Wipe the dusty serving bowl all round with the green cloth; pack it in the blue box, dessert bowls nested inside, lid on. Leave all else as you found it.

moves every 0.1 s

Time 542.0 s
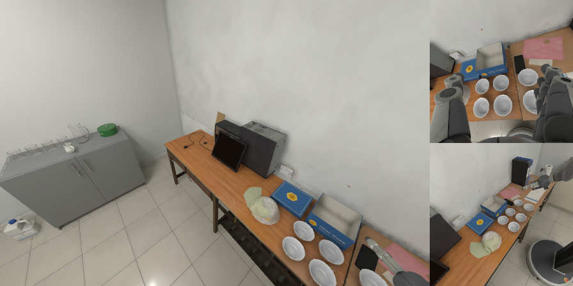C535 R657668285551560562553535423152t500408676i530590678m500590678r470590678e579539230 E539535

hold
E490503
E466510
E433520
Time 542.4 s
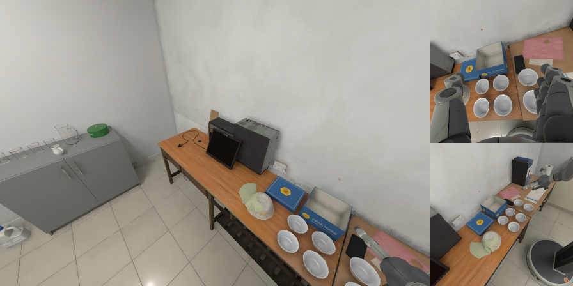C537 R652667298546560566559535427152t500408676i530590678m500590678r470590678e578538237 E534536

E402530
E383535
E381536
E397531
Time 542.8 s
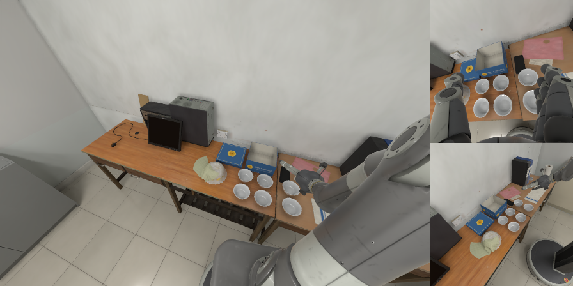C545 R599664363510560580586535463152t500408676i530590678m500590678r470590678e563534274 E506545

E427522
hold
hold
hold
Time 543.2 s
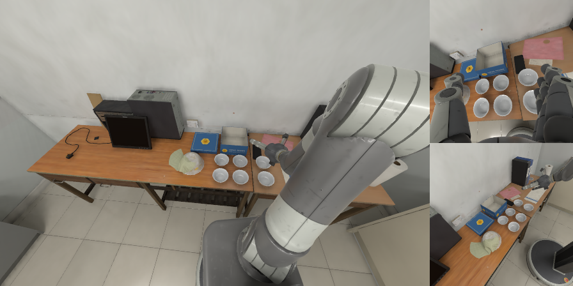C548 R571662380494560580592535480152t500408676i530590678m500590678r470590678e552533286 E495548

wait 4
Ri500499499m500499499r500499499
Ri500482505m500482505r500482505
Ri500481506m500481506r500481506
Ri500481505m500481505r500481505
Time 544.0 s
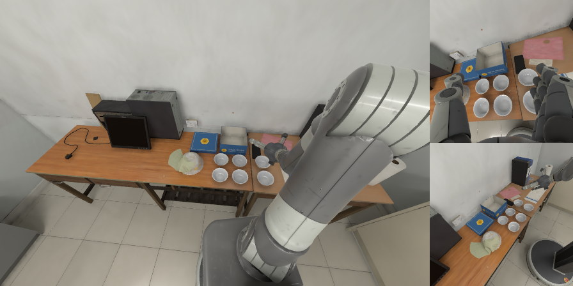C548 R571662380494560580592535481147t500408676i530577682m500577682r470577682e552533286 E495548

Ri500480504m500480504r500480504
Ri500480503m500480503r500480503
Ri500480502m500480502r500480502
Ri500480501m500480501r500480501
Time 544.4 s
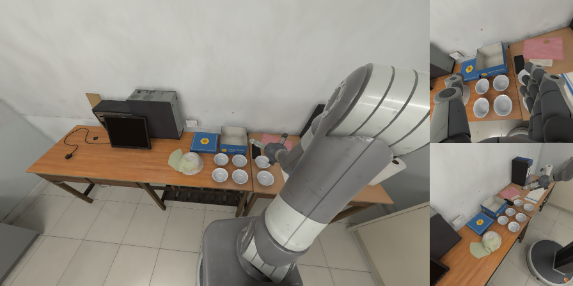C548 R571662380494560580592535481124t500407676i530554686m500554686r470554686e552533286 E495548

Ri500480499m500480499r500480499
Ri500481498m500481498r500481498
Ri500481497m500481497r500481497
Ri500481496m500481496r500481496
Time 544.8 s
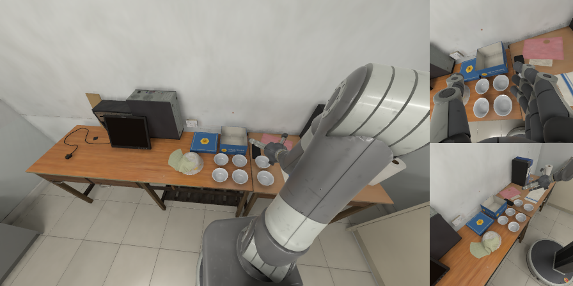C548 R571662380494560580592535481101t500407676i530531684m500531684r470531684e552533286 E495548

Ri500481495m500481495r500481495 B499500501
Ri500482494m500482494r500482494 B496500508
Ri500482493m500482493r500482493 B488500520
R499499499i500483492m500483492r500483492 B479499535
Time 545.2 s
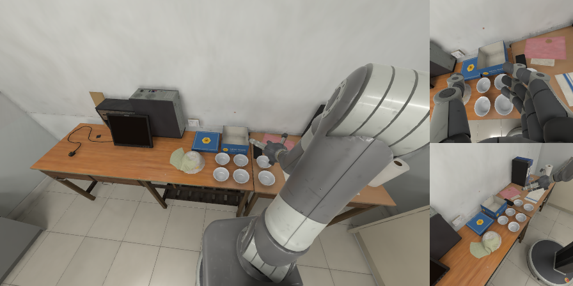C548 R571662380494560580592535481078t500407676i530508678m500508678r470508678e552533285 E495548

Ri500483492m500483492r500483492 B472499548
R499499498i500484491m500484491r500484491 B466498558
R499500500i500485490m500485490r500485490 B461498565
Ri500490492m500490492r500490492 B459497569
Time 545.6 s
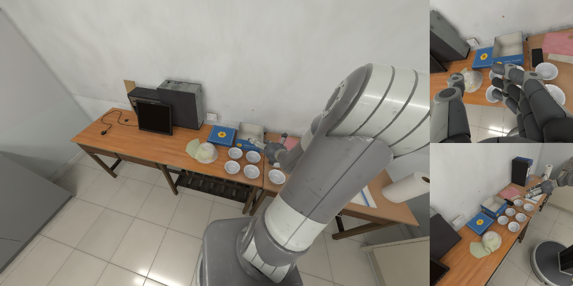C548 R570662380494560580592535481058t500407676i530488667m500488667r470488667e552533286 E495548

Ri500493493m500493493r500493493 B459497571
Ri500496494m500496494r500496494 B459497569
Ri500496494m500496494r500496494 B462498562
R501500500i500497494m500497494r500497494 B467498555
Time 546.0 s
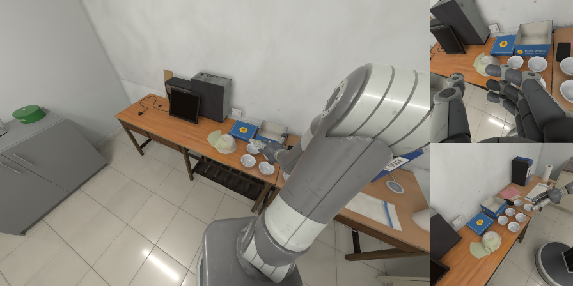C548 R570662380494560580592535481050t500407676i530480659m500480659r470480659e552533286 E495548

Ri500497494m500497494r500497494 B473499546
Ri500498494m500498494r500498494 B480499533
R501501501i500498494m500498494r500498494 B489499519
R502501501i500498494m500498494r500498494 B498500507
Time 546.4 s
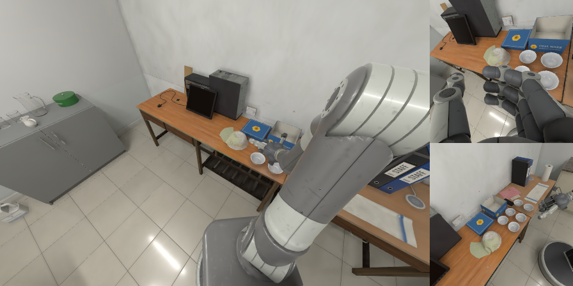C548 R570662381494559580592535481047t500407676i530477651m500477651r470477651e552533287 E495548

Ri500498494m500498494r500498494 B509500504
Ri500498494m500498494r500498494 B521500508
Ri500498494m500498494r500498494 B532500515
Ri500499494m500499494r500499494 B542500520
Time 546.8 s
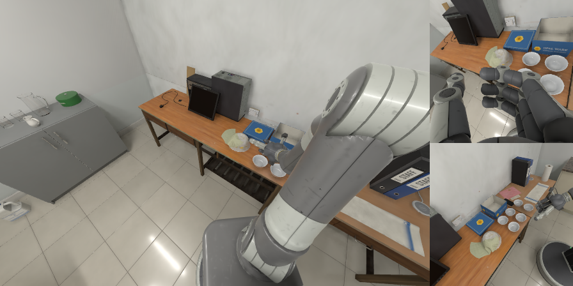C548 R571662381494559580592535481044t500407676i530475643m500475643r470475643e552533287 E495548

Ri500499494m500499494r500499494 B551501524
Ri500499494m500499494r500499494 B557501527
Ri500500494m500500494r500500494 B561501527
Ri500500494m500500494r500500494 B563501527
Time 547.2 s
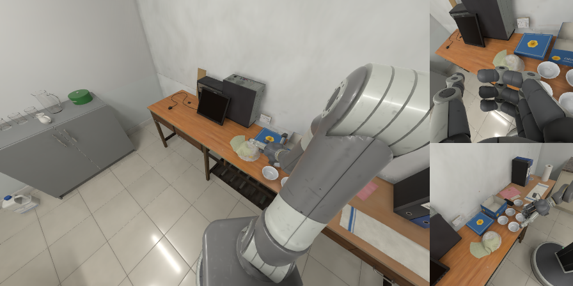C548 R571662380494560580592535481042t500408676i530474636m500474636r470474636e552533286 E495548

Ri500500494m500500494r500500494 B563502527
Ri500500494m500500494r500500494 B561502526
Ri500500494m500500494r500500494 B556501523
Ri500500494m500500494r500500494 B549501520
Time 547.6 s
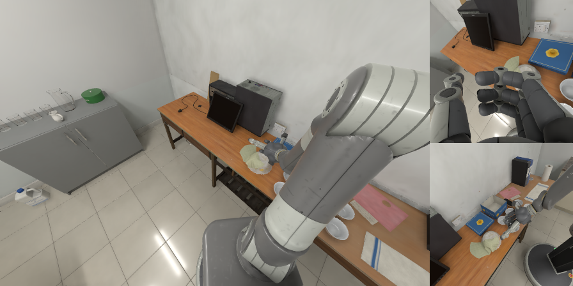C548 R571662380494560580592535481043t500407676i530474629m500474629r470474629e552533289 E495548

Ri500501494m500501494r500501494 B540501518
Ri500501494m500501494r500501494 B530501513
Ri500501495m500501495r500501495 B519500507
hold
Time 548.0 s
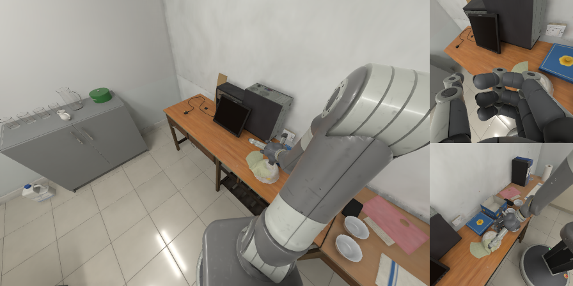C548 R571662380494560580592535480044t500407676i530475620m500475620r470475620e552533286 E495548

B502500493
B501500481
R501500500 B503500467
B505500456
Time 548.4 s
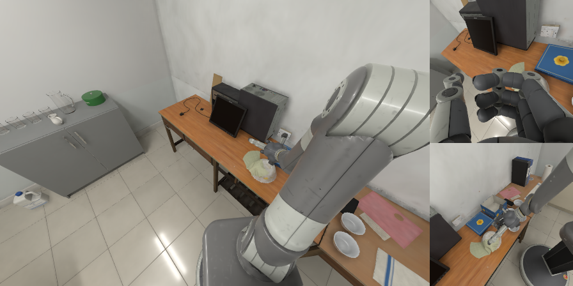C548 R571662380494560580592535481044t500407676i530475619m500475619r470475619e552533286 E495548

B506500446
R501500499 B507500438
B508500432
R501500500 B508500427
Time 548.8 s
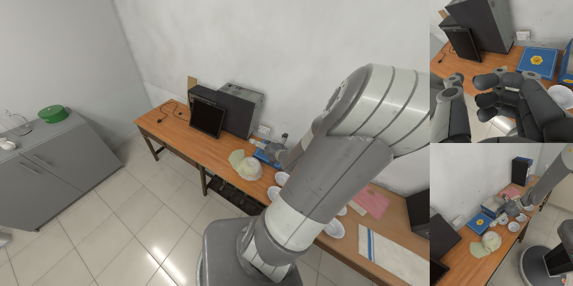C548 R571662380494560580592535481044t500407676i530475619m500475619r470475619e552533286 E495548

B508500425
B508500426
B508500429
B507500434
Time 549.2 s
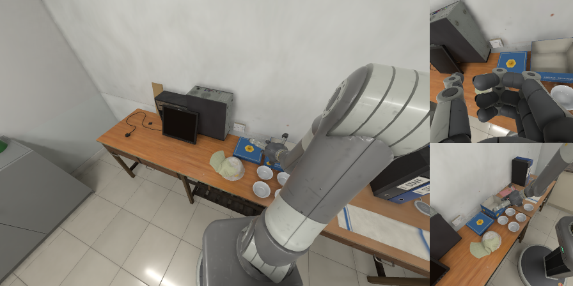C548 R571662380494560580592535481044t500407676i530475619m500475619r470475619e552533286 E495548

B507500441
B506500450
R499500500 B504500461
B503500473
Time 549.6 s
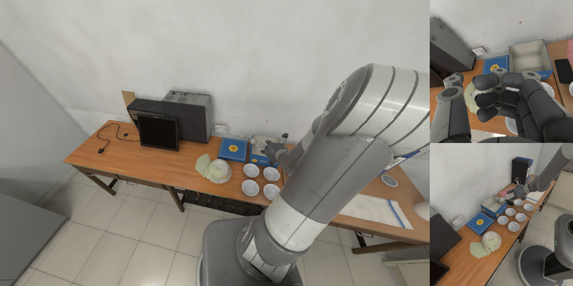C548 R571662380494560580592535481044t500407676i530475619m500475619r470475619e552533286 E495548

B502500486
R498500501
hold
hold
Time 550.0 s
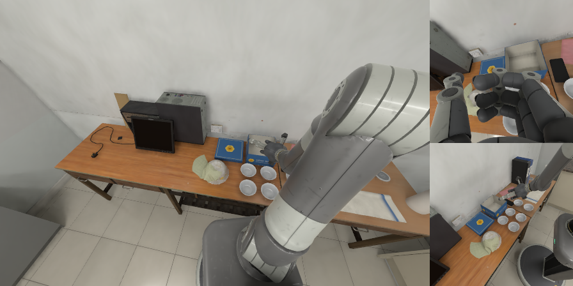C548 R571662380494560580592535481044t500407676i530475619m500475619r470475619e552533286 E495548

hold
hold
hold
R498499501
R496498503500499501500
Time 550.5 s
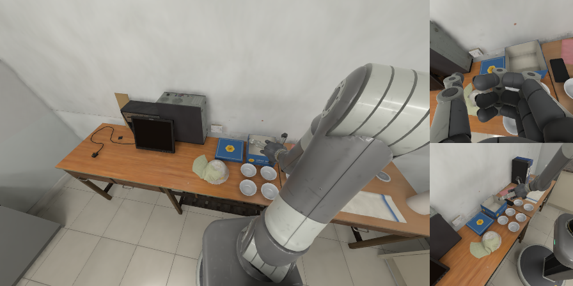C548 R571662380494560580592535481044t500407676i530475619m500475619r470475619e552533286 E495548

R493498505501498502500
R491497507501497502500
R487496508501496503500
R484494510502495504500
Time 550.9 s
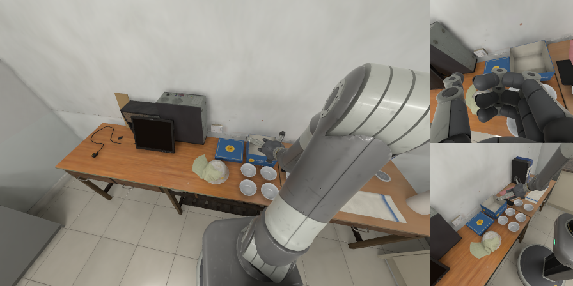C548 R566661383488558580591539485044t500407676i530475619m500475619r470475619e552533287 E495548

R482493511502495504500
R479493512502494505500
R475492512501492506500
R472491512501492507500
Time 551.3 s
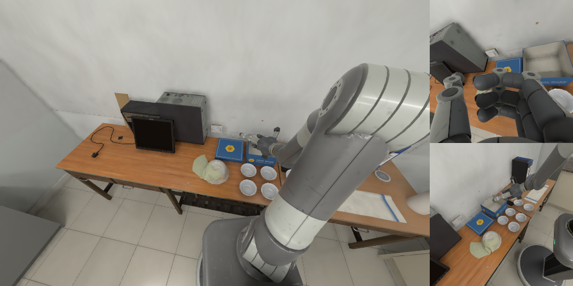C548 R556657389477555580589546495044t500407676i530475619m500475619r470475619e552534288 E495548

R469490512501491508500
R466490511501490508500
R465489510500490508500
R462488508499488508500
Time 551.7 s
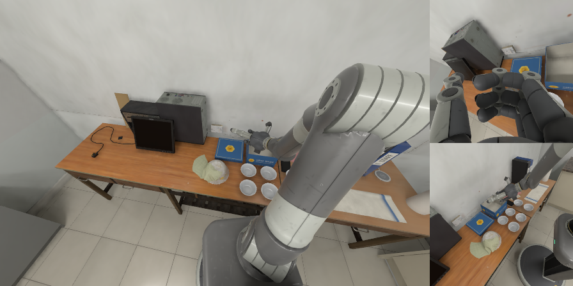C548 R543653393462551577584555506044t500407676i530475619m500475619r470475619e552534291 E495548

R459488506498487509500
R458488504497487509500e504503506
R457489500496487509500e505503506
R457488497495486509500e503503507
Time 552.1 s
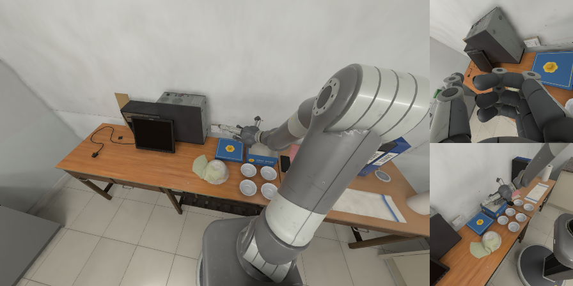C548 R524648395441548566574565518044t500407676i530475619m500475619r470475619e553535293 E495548

R456488495494485508500e502504508
R457489492492485507500e502504508
R459490488491484506500e502504508
R462490485490484505500e502504508
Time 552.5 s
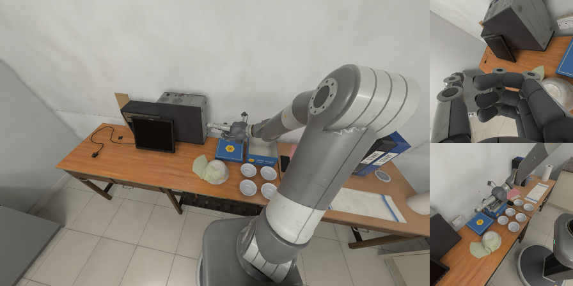C548 R502642391422546542559576526044t500407676i530475619m500475619r470475619e553537296 E495548

R465490484489485504500e502504508
R467491482489485502500e501504508
R470493480488485500500e501504508
R474493480488485498500e501504509
